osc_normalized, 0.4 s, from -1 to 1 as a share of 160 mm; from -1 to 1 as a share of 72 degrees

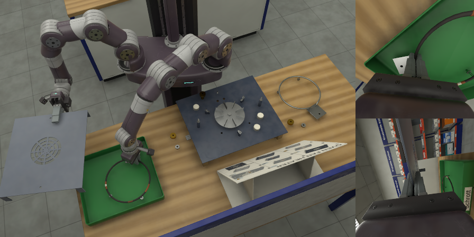R 357 -475 217, 99 12 6, 5 1 -100, 8. L 451 -164 34, 1 -1 -100, 91 -41 1, 7. Base. Camera 967 130 1277, -50 -8 -86, -4 100 -7

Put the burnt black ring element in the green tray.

[0.000, 0.000, 0.000, 0.000, 0.000, 0.000, 1.00, -0.002, -0.001, 0.004, 0.003, 0.002, 0.000, 0.50, 0.000, 0.000, 0.000]
